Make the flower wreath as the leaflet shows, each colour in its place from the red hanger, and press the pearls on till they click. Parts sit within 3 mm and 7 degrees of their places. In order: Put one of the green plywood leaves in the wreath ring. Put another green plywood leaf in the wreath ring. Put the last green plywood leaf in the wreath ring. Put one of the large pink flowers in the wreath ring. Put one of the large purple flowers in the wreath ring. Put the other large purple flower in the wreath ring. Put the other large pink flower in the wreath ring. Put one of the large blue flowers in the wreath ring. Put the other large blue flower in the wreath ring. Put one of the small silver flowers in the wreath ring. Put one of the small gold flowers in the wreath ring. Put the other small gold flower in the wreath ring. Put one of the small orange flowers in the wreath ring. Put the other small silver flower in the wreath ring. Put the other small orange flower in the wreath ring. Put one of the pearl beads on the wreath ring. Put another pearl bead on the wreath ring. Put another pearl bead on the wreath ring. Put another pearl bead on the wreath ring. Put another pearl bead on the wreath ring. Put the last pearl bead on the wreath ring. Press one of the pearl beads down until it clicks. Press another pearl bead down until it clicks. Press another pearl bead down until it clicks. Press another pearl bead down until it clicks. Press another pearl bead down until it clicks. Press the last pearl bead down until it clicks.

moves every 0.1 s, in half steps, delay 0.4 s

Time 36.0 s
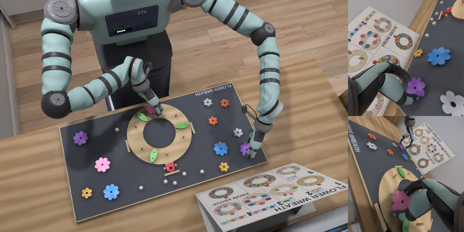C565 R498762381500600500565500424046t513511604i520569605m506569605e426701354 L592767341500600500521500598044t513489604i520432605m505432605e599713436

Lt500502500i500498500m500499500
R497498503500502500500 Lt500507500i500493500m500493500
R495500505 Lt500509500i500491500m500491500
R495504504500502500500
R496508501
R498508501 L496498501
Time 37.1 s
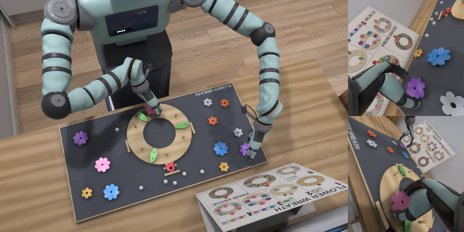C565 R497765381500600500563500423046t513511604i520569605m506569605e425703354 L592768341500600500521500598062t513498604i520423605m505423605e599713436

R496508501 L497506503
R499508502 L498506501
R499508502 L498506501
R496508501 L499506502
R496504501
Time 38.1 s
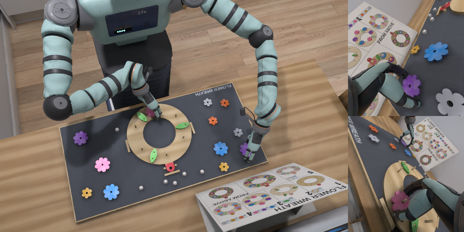C565 R497770381499600500563500423046t513511604i520569605m506569605e425708355 L592773341500600500521500598062t513498604i520423605m505423605e598715436

Rt500499500i500501500m500501500 Li500505500
Rt500499500 Lt500495500i500505500m500505500
Rt500499500i500502500m500502500 Lt500495500i500505500m500505500
Rt500498500i500502500m500502500 Lt500495500i500505500m500505500
Rt500495500i500504500m500505500 Lt500501500i501500500m500505500
Rt500492500i500506500m500509500 Lt500497500i500501500m500501500
Rt500494500m500509500 Lt500490500i500504500m500503500
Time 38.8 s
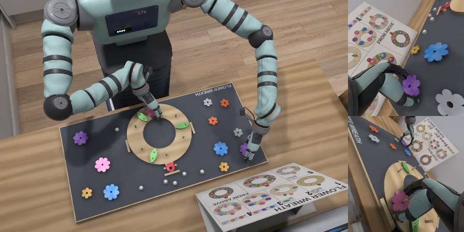C565 R497770381500600500563500423049t513509605i520570605m506570605e425708355 L592773341500600500521500598052t513493604i520429605m505428605e598716436

Rt500497500m500503500 Lt501483498i499507499m500506499
R498496501m500498500 Lt501482498i499508500m500507499
R498482501 L498482501t501482497i499509499m500509498
R496464501 L496462501500502500500i499510499
R477452494500494500500 L481444505500510500500
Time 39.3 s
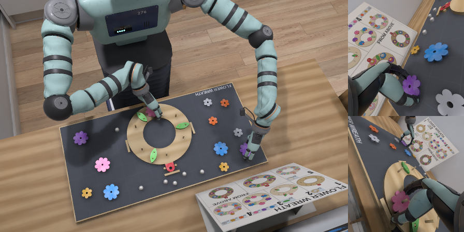C565 R497770381499600500563500423063t513502605i521576605m506579605e425708355 L592773341500600500521500598048t513491605i520431605m505431605e598716436

R451446483500488500500 L461434509500520500500
R427460471500484500500e396450500 L433446513500524500500
R413482464500484500500e373462513 L413470516500526500500
R425494469500486500500e390474521 L421488516500522500500
R446498480500490500500 L443494512501514502500
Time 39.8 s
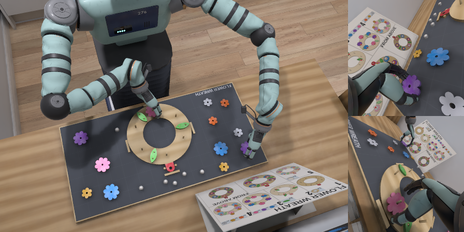C565 R495764380500600500565500424064t513501605i521577605m506577605e422703354 L590766341500600500524500597045t513490604i520431605m506431605e600712436

R462498484500494500500 L459498508501510502500
R467498487500494500500e459468516 L463500508500510500500
R465498487500492500500e500400508 L459498510500512500500
R444498479501490502500e501362516 L441496513501516502500
R417496465501488502500e451402545 L418496517501522502500
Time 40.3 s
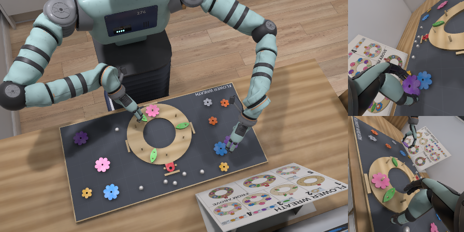C565 R477759373500600499574499433064t513501605i521577605m506577605e395694357 L572759345500600500543500590045t513490604i520431605m506431605e600710436

R406496460501484502500 L402496520500526500500
R401496460501484502500e400476574 L397494517500526500500
R401498460502484501500e414488577 L397498519500526500500
R406500462502482501500e431492572 L402498520500526500500
R424502468500484500500e458490551 L427504514501520502500
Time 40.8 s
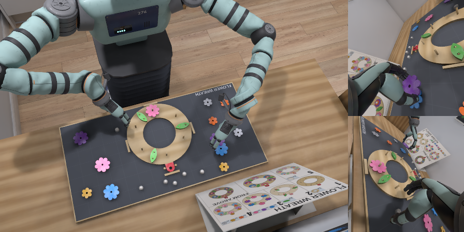C565 R463759366500600499580499440064t513501605i521577605m506577605e385672364 L557759347499600500555500583045t513490604i520431605m506431605e599712434

R443506475500488500500e484486525 L463508508501512502500
R453510480501490502500e498486509 L481512505500508500500
R458512483499492502500e499494504 L485512506500508500500
R469524486499492502500e506506490 L491506505
R481534493499490502500e512512478
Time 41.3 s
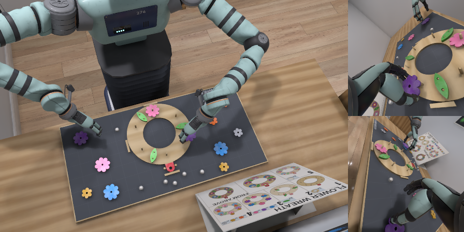C565 R437760356501600500589499454064t513501605i521577605m506577605e364668384 L531759352500600500573500569045t513490604i520431605m506431605e593715425

R491524498 L501498502
R499506502500498500500
hold
hold
hold
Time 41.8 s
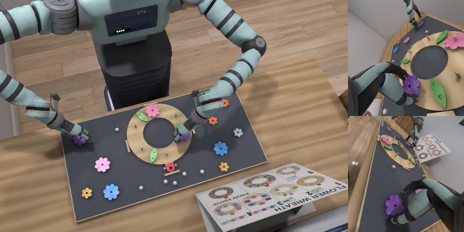C565 R427766351500600500592500461064t513501605i521577605m506577605e363668384 L528762352500600500576500564045t513490604i520431605m506431605e591717424

hold
L502498501
hold
hold
hold
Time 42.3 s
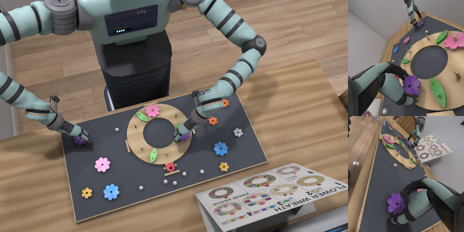C565 R427767351500600500592500462064t513501605i521577605m506577605e364668383 L528762353500600500576500565045t513490604i520431605m506431605e591717424

L501498504
L503500503
L503502503500498500500
L501506504
R503500503 L499508502
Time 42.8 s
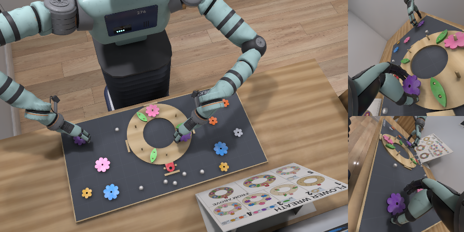C565 R427767351500600500592500462064t513501605i521577605m506577605e364668383 L528762353500600500576500565045t513490604i520431605m506431605e591717424

R503502503 L501508502
R503506503 L501508502
R501508504e498512492 L501508502
R501508504 L501508502
R501506502 L499508502
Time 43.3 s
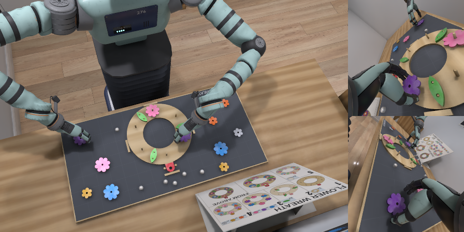C565 R427768351500600500592500462064t513501605i521577605m506577605e364669383 L528765353500600500576500565045t513490604i520431605m506431605e591718425

R501506502 L501508504i500509499m499509498
R501508504 L501510504
R501506504 L501508502
R501506502 L501508502
R502504501 L501506502
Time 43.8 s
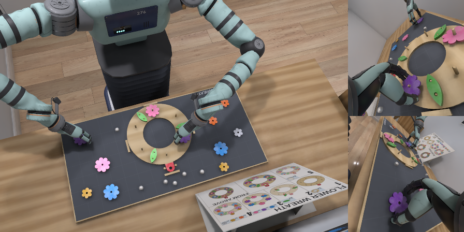C565 R427770351500600500592500462064t513501605i521577605m506577605e364671382 L528768353500600500576500565045t513490604i520431605m506431605e591720425

hold
hold
R501498502
hold
Rt500504500i499495500m500495500 Lt500491500i500504500m500504500
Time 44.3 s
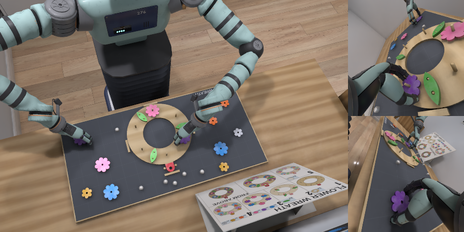C565 R427773351500600500592500462064t513501605i521577605m506577605e363674382 L528770353500600500576500565045t513490604i520432605m505431605e590721425

Lt500499500i500501500m500501500
Rt500504500i500495500m500495500 Lt500501500i500499500m500499500
Rt500504500i500495500m500495500 Lt500501500i500498500m500498500
Rt500504500i500495500m500495500 Lt500501500i500498500m500498500
Rt500504500i500495500m500495500 Lt500502500i500497500m500497500
Rt500504500i500495500m500495500 Lt500508500i500494500m500492500
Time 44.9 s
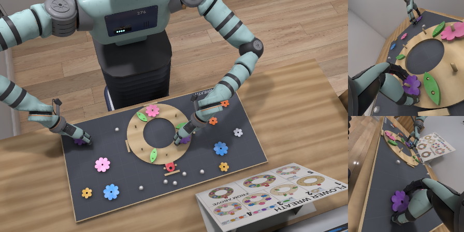C565 R427773351500600500592500462058t513504605i520574605m506574605e363674382 L528770353500600500576500565047t513491605i520431605m505431605e590721425

Rt500499500i500501500m500495500 Lt500507500m500491500
Rt500503500i500499500m500499500 Lt500504500m500492500
Rt500510499i500496499m500497499 Lm500495500
Rt501517498i499492499m499494498
Rt501517498i499492499m499493498 Lm500499500
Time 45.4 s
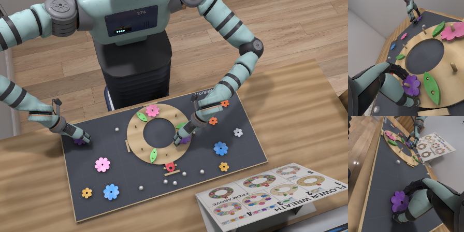C565 R427773351500600500592500462049t513507605i520568605m506569605e363674382 L528770353500600500576500565059t513496605i520425605m505425605e590721425

R501486504t501518498i499490499m500491499 L501488502m500501500
R501470504m500491499 L501470502
R514452506500496500500e496482514 L514454498500492500500m500504500
R534436511500490500500e490492517 L536446494500480500500
R559442517500486500500e501500498 L559454487500470500500
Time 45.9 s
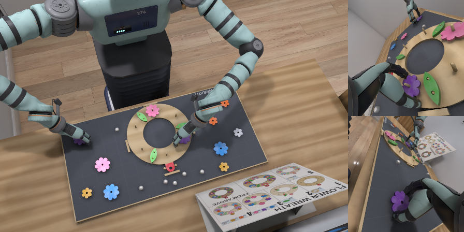C565 R427772351500600500592500462046t513509604i520567605m505568605e363674382 L528770353500600500576500565065t512499605i520423605m505419605e590721425

R583468522500486500500e525508464 L579474479500468500500
R596488525500486500500 L590492474500466500500
R603496525500486500500 L594498473500466500500
R603496525499486498500 L593502476498466501500
R599498528499486498500 L587514477498466501500
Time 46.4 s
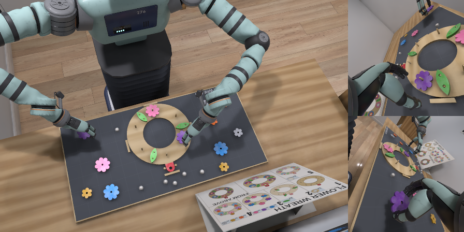C565 R437760353500600500595500469046t513509604i520567605m505567605e362671385 L538759350500600500564500577063t512499605i520423605m505422605e594714427

R599498528499486498500 L568526485499470498500
R599498528499486498500 L537536492499478498500
R583506522499486498500 L512532499499486498500
R556516515499490498500 L501514502
R529516508499494498500
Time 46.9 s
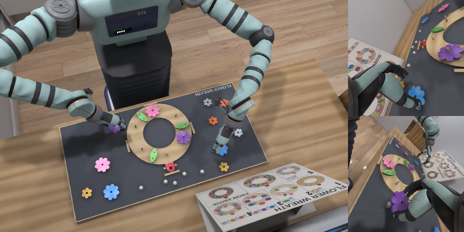C565 R462759359499600500598501481046t513509604i520567605m505567605e378675368 L561761343499600500539500592063t512499605i520423605m505422605e598712433

R510508506
hold
hold
hold
L500498500
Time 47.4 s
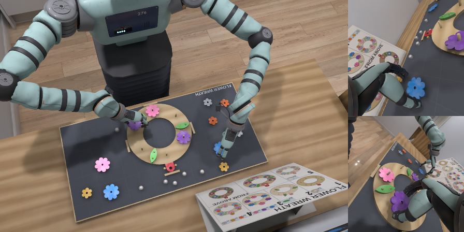C565 R481762363500600500600500491046t513509604i520567605m505567605e395681358 L566767342500600500528500596063t512499605i520423605m505422605e597715433

hold
R498498501500504500500
R498502499500506500500
R498506499500504500500
R498508501
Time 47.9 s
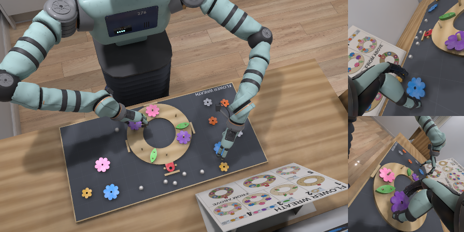C565 R481763363500600500600500491046t513509604i520567605m505567605e395682358 L566767342500600500528500596063t512499605i520423605m505422605e597715433

R499508502
R499508502
R499508502
R499508502
R498508501
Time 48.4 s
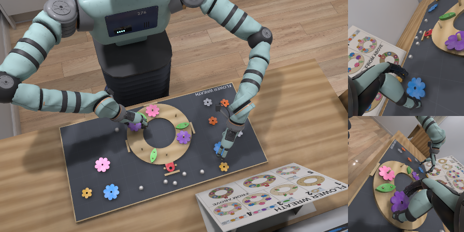C565 R481764363500600500599500488046t513509604i520567605m505567605e394684358 L566767342500600500528500596063t512499605i520423605m505422605e597715433

R498508501
R499510502
R499510502t500517498i500491499
R499508502
R499506502
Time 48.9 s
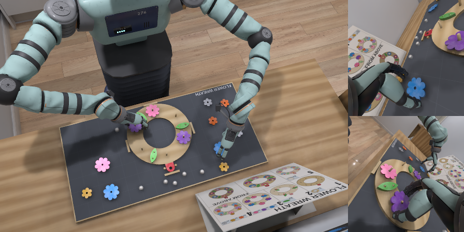C565 R481767363500600500599500488046t513509604i520567605m505567605e394686357 L566767342500600500528500596063t512499605i520423605m505422605e597715433

R499504502
hold
hold
Rt500513499i499493500m500494499
R498496501t500504500i500498500m500498500
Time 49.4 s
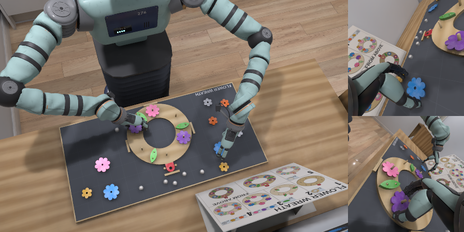C565 R481770363500600500599500488046t513509604i520567605m505567605e395689357 L566767342500600500528500596063t512499605i520423605m505422605e597715433

Rt500499500i500501500m500501500
Rt500499500m500501500
Rt500498500i500502500m500502500
Rt500498500i500502500m500502500
Rt500495500i500506500m500506500
R499494502t500494500i500508500m500507500
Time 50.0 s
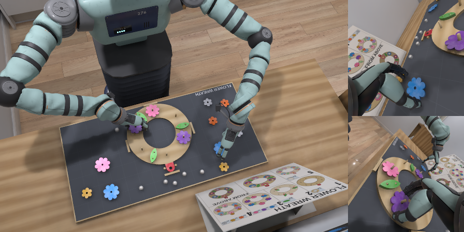C565 R481770363500600500599500488048t513508605i520568605m506569606e395689357 L566767342500600500528500596063t512499605i520423605m505422605e597715433

R499480502500502500500t500496500
R498462499500504500500t500499500
R485450484500514500500
R469450465500526500500e468458518
R456466446500532500500
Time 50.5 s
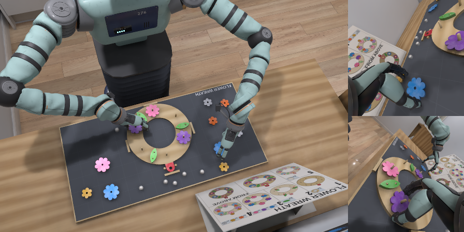C565 R481770363500600500599500488059t513503605i520574605m506575606e394689357 L566767342500600500528500596063t512499605i520423605m505422605e597715433

R445484432500534500500
R440496428500534500500
R441498425500534500500
R441498425498534501500
R442498427498534501500
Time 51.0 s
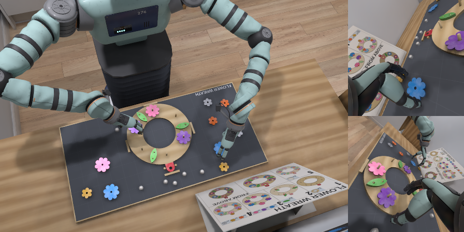C565 R475759355500600500596500471063t513501605i520577605m506577605e388680361 L566767342500600500528500596063t512499605i520423605m505422605e597715433

R445508430500534500500
R449520438501534502500
R466532460499526502500
R484536482498518501500
R496522495498510501500
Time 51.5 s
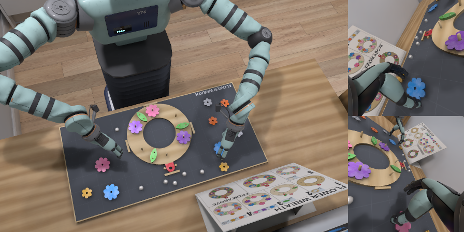C565 R460759336501600500583499445063t513501605i520577605m506577605e378679367 L566767342500600500528500596063t512499605i520423605m505422605e597715433

R501504502498504501500
hold
hold
hold
hold
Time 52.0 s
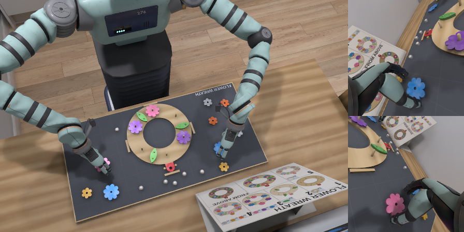C565 R451767324500600500567500426063t513501605i520577605m506577605e377685367 L566767342500600500528500596063t512499605i520423605m505422605e597715433

R501498502
hold
R501498504
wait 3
R501512502e509504493
R501524502
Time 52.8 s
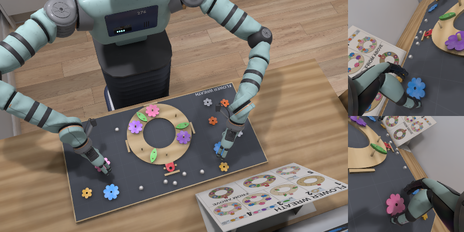C565 R451767324500600500567500426063t513501605i520577605m506577605e377685367 L566767342500600500528500596063t512499605i520423605m505422605e597715433

R501522502
R499514502
R499506502
hold
hold
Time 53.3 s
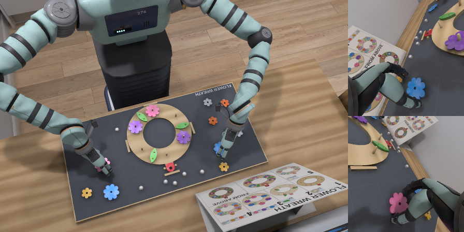C565 R452770324500600500567500426063t513501605i520577605m506577605e378686366 L566767342500600500528500596063t512499605i520423605m505422605e597715433

Rt500503500i500497500m500497500
Rt500505500i500495500m500495500
hold
R499498502t500505500i500495500m500495500
Rt500504500i500495500m500495500
Rt500504500i500495500m500495500
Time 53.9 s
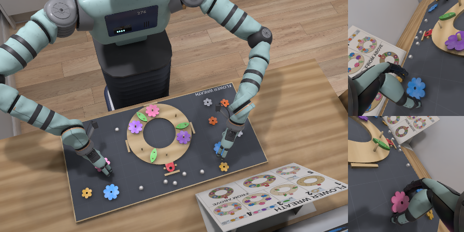C565 R451773324500600500567500426060t513503605i520576605m506576605e378688366 L566767342500600500528500596063t512499605i520423605m505422605e597715433

Rt500504500i500495500m500495500
Rt500499500i500501500m500495500
Rt500503500i499499500m500498500
Rt501510500i499496500m499496499
Rt501517498i499492499m499493498
Rt501517498i499492499m500492498
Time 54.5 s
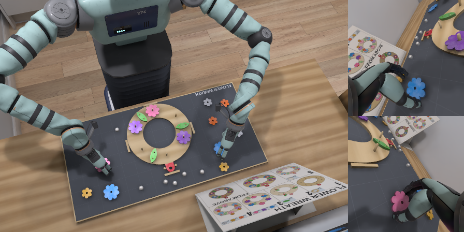C565 R451773324500600500567500426049t513508605i521569605m506570606e378688366 L566767342500600500528500596063t512499605i520423605m505422605e597715433

R501494502t501517497i499491499m500491498
R501480502
R503462503t500517498
R518444505i500491499
R538436510
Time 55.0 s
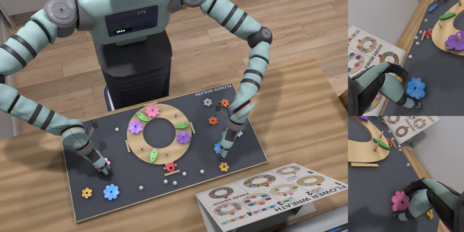C565 R451773324500600500567500426046t513510605i520568605m505568605e378688366 L566767342500600500528500596063t512499605i520423605m505422605e597715433

R564454513500502500500
R585476515
R594490517e574504462
R597496518
R594496517
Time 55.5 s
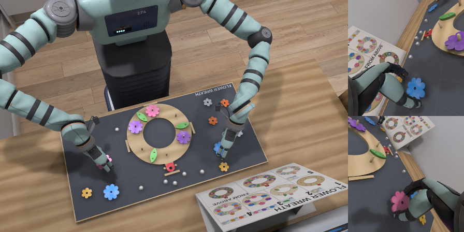C565 R456762325500600500567500425046t512510605i520568605m505568605e379682366 L566767342500600500528500596063t512499605i520423605m505422605e597715433

R593496519500502500500
R595496519
R594496517 L499496502
R592498517498502499500
R588500518e588512496
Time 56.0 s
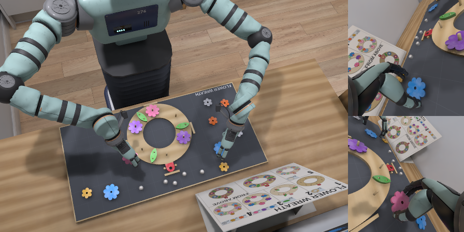C565 R481759329500600500566500425046t512510605i520568605m505568605e398684357 L566767342500600500528500596063t512499605i520423605m505422605e597715433

R566510514e568514499
R538518508499500498500
R514510504
R501502504
hold
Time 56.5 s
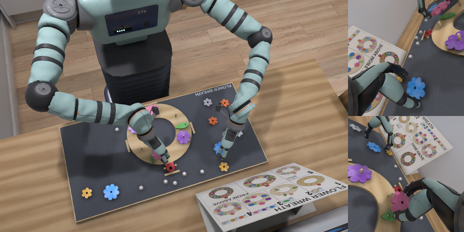C565 R507760333499600500565500424046t512510605i520568605m505568605e423687353 L566767342500600500528500596063t512499605i520423605m505422605e597715433

hold
hold
hold
R496496499
hold
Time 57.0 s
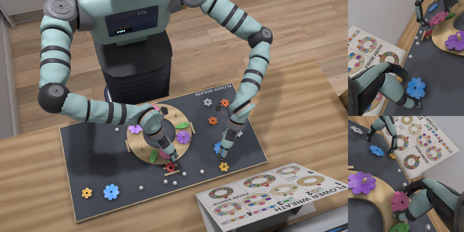C565 R513763334500600500565500424046t512510605i520568605m505568605e428690353 L566767342500600500528500596063t512499605i520423605m505422605e597715433

hold
hold
R497498503500502500500
R497500503500504500500
R497502503
R498506501
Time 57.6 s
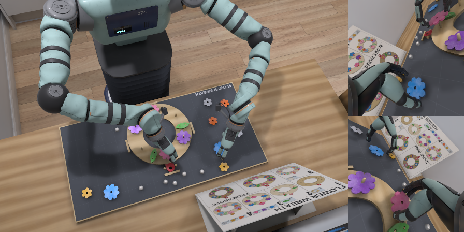C565 R512762334500600500565500424046t512510605i520568605m505568605e428690353 L566767342500600500528500596063t512499605i520423605m505422605e597715433

R498508501 L498498501
R499508502 L498502501
R499508502 L496506501
R498508501 L496506501
R497508503 L499506502
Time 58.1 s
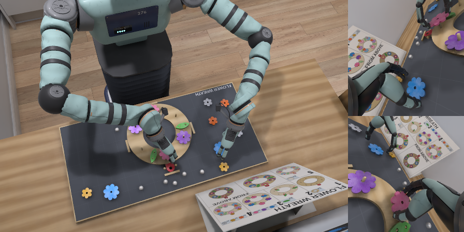C565 R512764334500600500563500423046t512510605i520568605m505568605e428691353 L566767342500600500528500596063t512499605i520423605m505422605e597715433

R497508503 L499508502
R498508501 L496508501
R498508501 L496506501
R499508502 L499506502
R497508503 L499506502
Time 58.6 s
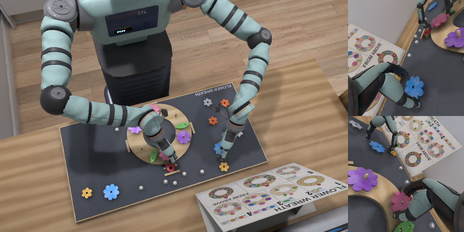C565 R512767334500600500563500423046t512510605i520568605m505568605e428693353 L566770342500600500528500596063t512499605i520423605m505422605e597716433

R496506501t502517498i499491499m500492499 L499504502
hold
hold
hold
hold
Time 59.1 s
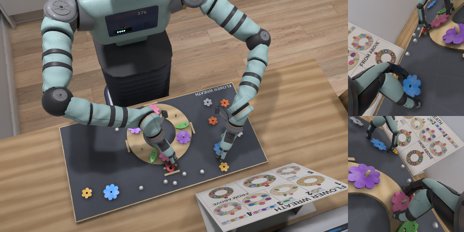C565 R512770334500600500563500423046t512510605i520568605m505568605e429695353 L566773342500600500528500596063t512499605i520423605m505422605e596718433

L496498501m500501500
hold
L496496501
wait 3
Rt500509499i499496499m500496499 Lt500496500i500505500m500505500
Rt499500500i500499500m500499500
Rt500499500i500501500m500501500 Lt500496500i500505500m500505500
Rt500499500i500502500m500502500 Lt500496500i500505500m500505500
Rt500499500i500502500m500503500 Lt500496500i500505500m500505500
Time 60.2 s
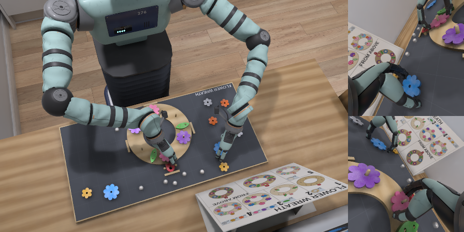C565 R512770334500600500563500423046t513509605i520568605m506568605e429696353 L566773342500600500528500596063t512499605i520423605m505423605e596718433

Rt500498500i500503500m500503500 Lt500496500i500505500m500505500
Rt500493500i500507500m500509500 Lt500501500i500502500m500505500
Rt500494500m500509500 Lt500496500m500501500
Rt500496500m499508500 Lt501489499i499504499m500503499
Rt500499500m499505500 Lt501482498i499507499m500505498
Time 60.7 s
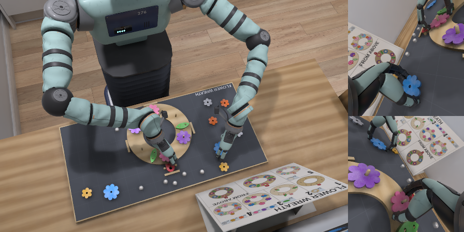C565 R512770334500600500563500423050t513507605i520570605m506570605e429696353 L566773342500600500528500596050t513493605i520431605m505431605e596718433

R499488502 L498486501t501483498m500507498
R499470502500502500500m500501500 L496468501t501483498i499510499m500509499
R486456494500504500500m500498500 L486450510500508500500
R465446481500508500500m500496500e472460498 L469436523500518500500
R446454465500514500500e460460499 L451442539500524500500t500483498
